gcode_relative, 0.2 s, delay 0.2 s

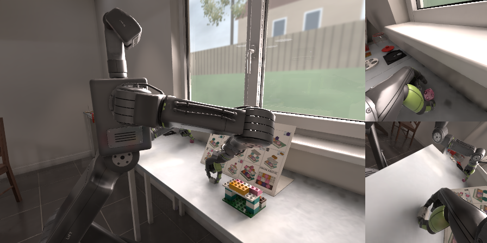R 389 -51 779, 0 0 -100, -30 95 0, 17, tips 15 24 124, 15 68 126, 6 43 74, -10 40 66, -21 40 59. L 522 495 802, 50 -7 -87, -13 -99 0, 30, tips 15 -16 124, 15 -78 126, 6 -44 74, -10 -40 66, -21 -39 60. Base. Camera -19 -738 1234, 35 91 -22, 93 -37 -3

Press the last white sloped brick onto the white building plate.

T1 G91 G1 X-0.1 Y-0.1 Z10.1 A0.0 B0.0 C0.0 S0.5
T1 M100 (thumb) 0.9 4.9 -1.0
T1 M100 (index) 1.2 -3.1 -1.4
T1 M100 (middle) 0.1 0.1 -1.6
T1 M100 (ring) 0.0 0.0 -1.5
T2 G91 G1 X0.0 Y0.0 Z0.0 A0.0 B0.0 C0.0 S30.5
